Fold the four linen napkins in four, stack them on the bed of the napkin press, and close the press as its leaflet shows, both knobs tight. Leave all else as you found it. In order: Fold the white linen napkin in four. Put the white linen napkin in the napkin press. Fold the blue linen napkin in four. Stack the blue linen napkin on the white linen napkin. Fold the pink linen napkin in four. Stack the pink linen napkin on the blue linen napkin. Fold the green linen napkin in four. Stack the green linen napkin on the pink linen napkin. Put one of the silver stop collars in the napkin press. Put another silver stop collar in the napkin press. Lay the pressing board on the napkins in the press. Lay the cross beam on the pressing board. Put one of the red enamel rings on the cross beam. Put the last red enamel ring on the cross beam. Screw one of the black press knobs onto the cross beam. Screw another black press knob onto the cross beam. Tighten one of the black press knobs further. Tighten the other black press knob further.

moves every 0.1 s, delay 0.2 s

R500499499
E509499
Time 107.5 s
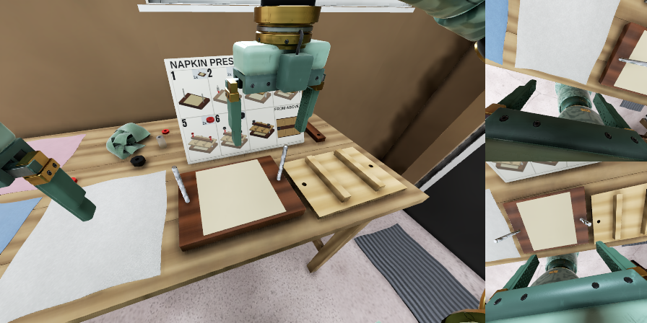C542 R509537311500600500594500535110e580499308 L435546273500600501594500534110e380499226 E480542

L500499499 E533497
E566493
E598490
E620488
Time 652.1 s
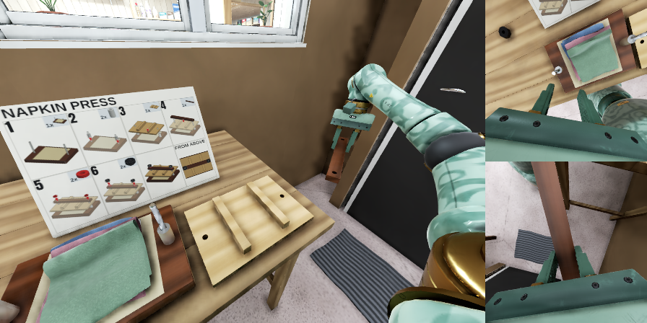C535 R584574375489598482415500553033e604542315 L418540261490598514599511492045e383504196 E466536

hold
hold
hold
hold
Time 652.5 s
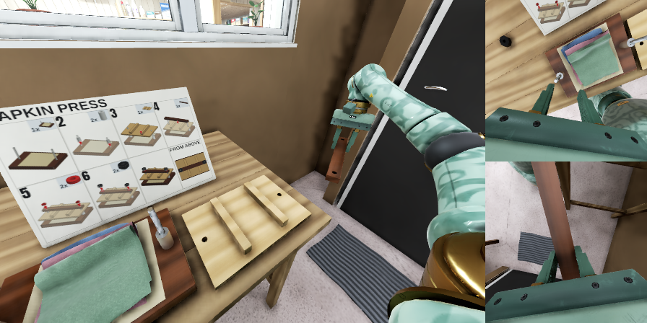C535 R584574375489598482415500553033e603542316 L418540261490598514599511492045e383504195 E466536

E501500
E514506
E540518
E568530
E582537
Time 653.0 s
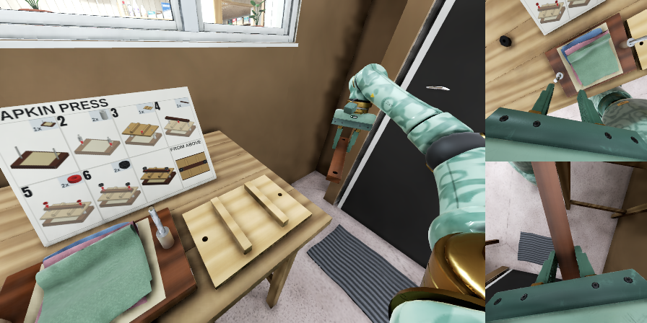C536 R588574372489598482417500555033e606541313 L419540264490598515599511489045e382504199 E467536

E573533
E547521
hold
hold
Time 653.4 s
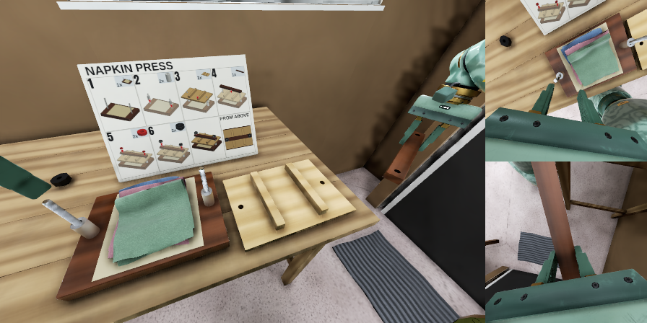C544 R629571338484598487438500579033e627538277 L434537289496598517590511458045e379501239 E486545

hold
hold
hold
hold
L508499501500498499500
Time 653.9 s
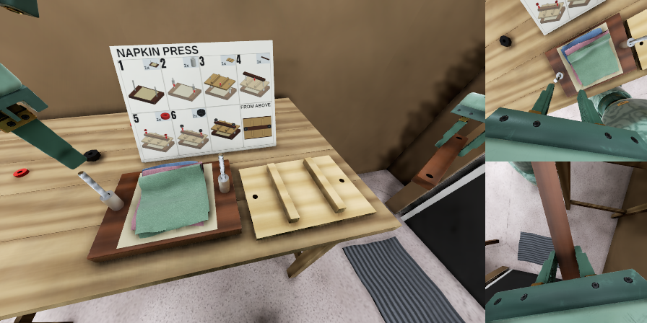C545 R634570332483598488442501582033e629538271 L437536292496598517588511454045e379500245 E488546

L518500503500496499500
L528500504501493498500
L534500505501491497500
L536501506501491497500
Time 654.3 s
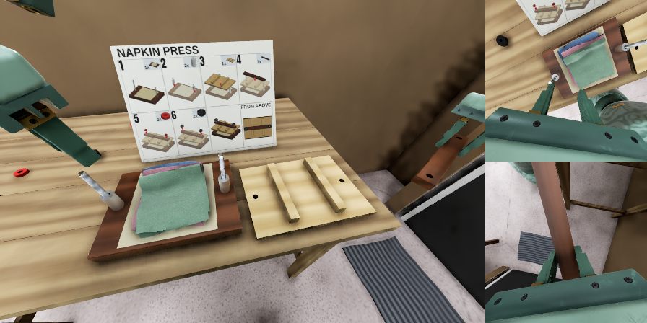C545 R634570332483598488442501582033e629538271 L444536293497598517591510460045e384497249 E488546

L537502506501491497500
L537502506501491497500
L537502506502491497500
L536502505502491497500
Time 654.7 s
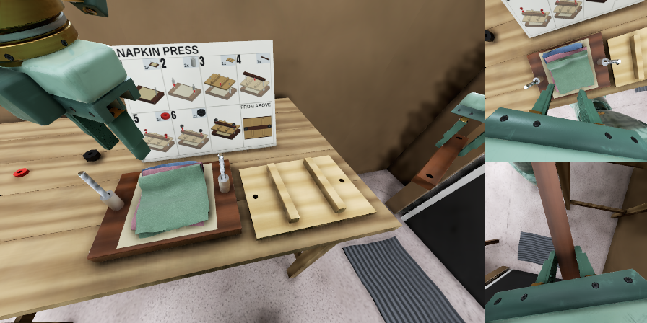C545 R634570332483598488442501582033e629538271 L461537296498598518596507473045e395491257 E488546

L536503505501491497500
L536503505501491496500
L535504505501491496500
L535504504501491497500
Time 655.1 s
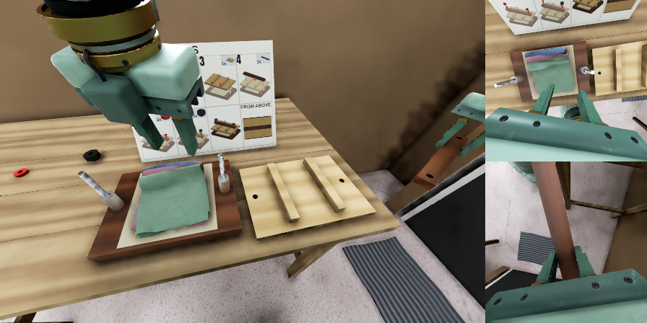C545 R634570332483598488442501582033e629538271 L477539299500598520599503487045e408487263 E488546

L536505504501491498500e533497512
L537508504501492499500
L538511504501492499500
L537513503501491500500e538507514
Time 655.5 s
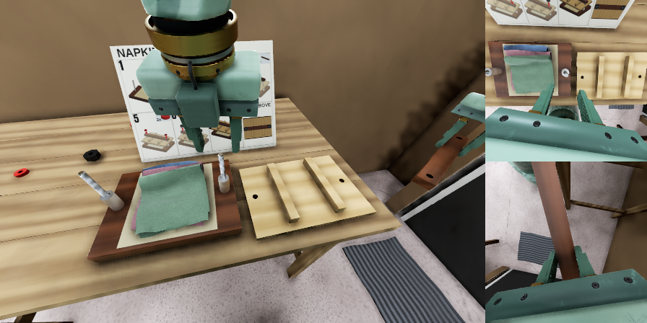C545 R634570332483598488442501582033e629538271 L493542301499598520600500500045e423485268 E488546

L536515503500491500500e537512515
L533518504500491499500
L529520503501492499500
L524522503501494500500
